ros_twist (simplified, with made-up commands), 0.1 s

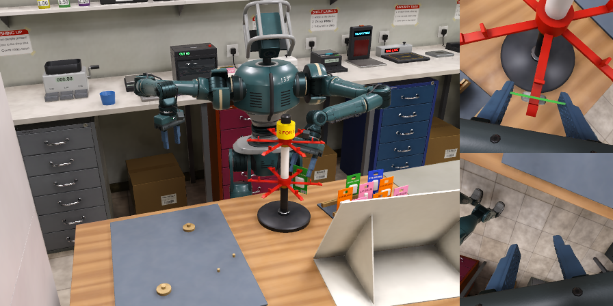R 379 -423 248, -1 1 -100, 70 -72 -1, 46. L 491 48 146, 38 -36 -85, -69 -72 -1, 61. Base. Camera 1918 -321 907, -90 7 -42, 9 100 -3

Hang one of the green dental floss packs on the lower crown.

right_twist: {linear: {x: 0.000, y: 0.000, z: 0.000}, angular: {x: 0.00, y: 0.00, z: 0.00}}
right_gripper: {position: 0.046}
left_twist: {linear: {x: -0.021, y: -0.030, z: -0.005}, angular: {x: 0.00, y: -0.04, z: 0.35}}
left_gripper: {position: 0.060}
cmd_vel: {linear: {x: 0.000, y: 0.000}, angular: {z: 0.00}}
